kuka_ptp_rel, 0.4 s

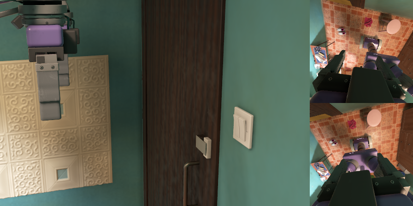R joints -54 7 -10 84 -13 103 42, 294 -45 1445, 0 0 -100, 0 -100 0, 94. L joints 11 -5 16 85 -19 101 1, 325 281 1425, 0 0 -100, 0 -100 0, 94. Torso joints 373. Camera 294 -662 1601, 26 93 -25, 96 -27 0

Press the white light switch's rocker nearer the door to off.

L: PTP_REL {A1 -1.77, A2 3.25, A3 1.69, A4 2.39, A5 -1.68, A6 -12.10, A7 4.99}
L: GRIP(40.0)
